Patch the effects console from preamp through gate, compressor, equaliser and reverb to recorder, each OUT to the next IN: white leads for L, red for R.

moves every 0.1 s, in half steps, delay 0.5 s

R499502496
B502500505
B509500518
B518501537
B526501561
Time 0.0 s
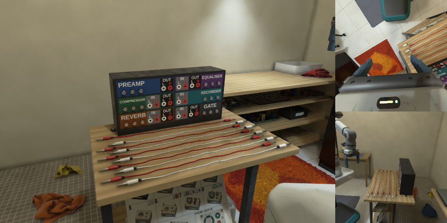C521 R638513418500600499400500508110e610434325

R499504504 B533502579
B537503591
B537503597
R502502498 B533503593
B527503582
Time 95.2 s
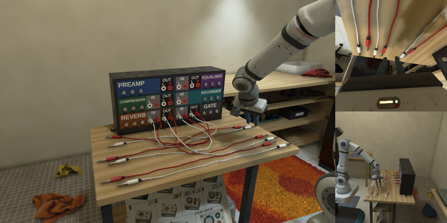C521 R594588451541585533437500578021e596481354

R505506497
R502502498
hold
hold
hold
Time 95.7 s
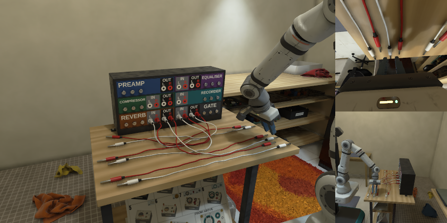C521 R606594448550585518466500594021e596483362

hold
R500500500
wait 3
R502512498502502500500
R501526496
R499534496
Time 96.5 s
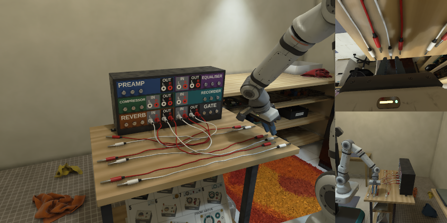C521 R606594448550585518466500594021e595483363

R499530496
R502522498
R502514498500500500479
R502508498
hold
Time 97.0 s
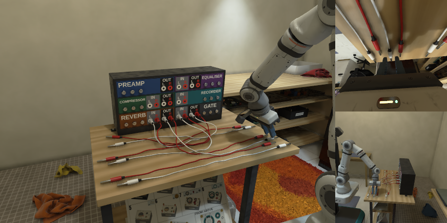C521 R606598448550584518467500594021e595484365

hold
hold
hold
hold
hold
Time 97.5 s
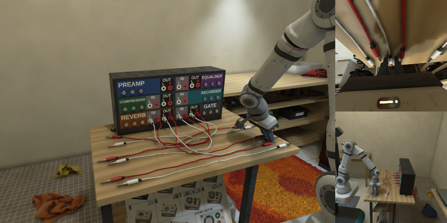C521 R606602448551584518467500594012e594484368

R500486498
R500466498500498500500
R493434497500484500500
R482408500500468500500
R455388502500454500500
R427388504500446500500
R397406504500442500500
R378430504500440500500
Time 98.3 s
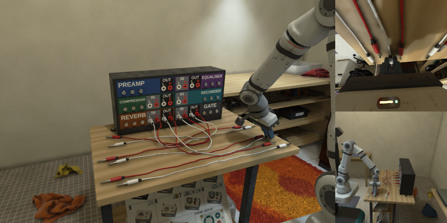C521 R605595448550585519463500593012e595483363

R364454505500438500500
R356470507500438500500
R354484514500440500500
R353496520500440502500
R355510532500440502500
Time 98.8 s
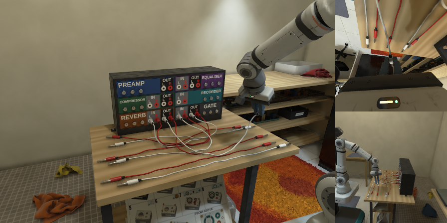C521 R585571450536585540426500567012e600480343

R360516541502438502500
R372524552500438500500
R389526555500440500500
R416528555500446502500
R439526548502454502500
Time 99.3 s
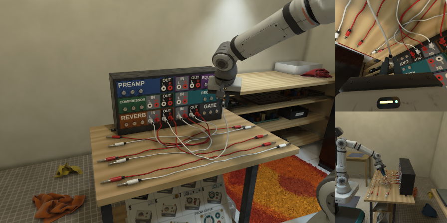C521 R549566454511585552402500520012e595480347

R463518535502470502500
R478514519500484500500
R490508508
hold
hold
